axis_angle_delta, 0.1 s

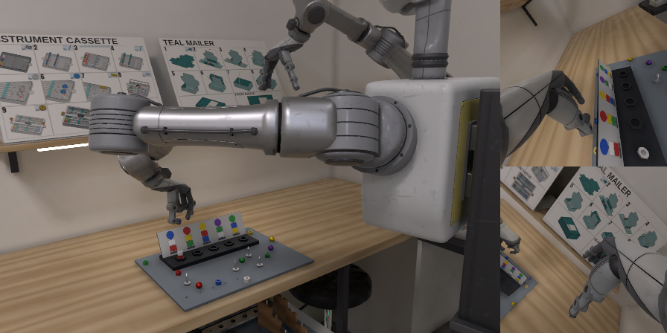R 544 -138 452, 0 0 -100, 100 0 0, 104, tips 9 -10 133, 25 112 135, 7 113 135, -11 113 131. L 651 160 86, -15 -5 -99, -25 97 -1, 12, tips 16 -31 123, 18 -71 124, 7 -47 80, -11 -44 71. Base. Camera -249 820 497, 67 -70 -23, -73 -69 -2

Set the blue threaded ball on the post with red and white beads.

right position: 0.1 -0.1 -0.1; rotation: -0.28 0.96 0.00 0.1; thumb: 0.0 0.0 0.0
left position: 0.3 0.1 -1.9; rotation: 0.01 -0.23 -0.97 25.3; thumb: 0.0 0.0 0.0; index: 0.0 0.0 -0.1; middle: 0.0 0.0 -0.1; ring: 0.0 0.0 0.0
base: 0.0 0.0 0.0
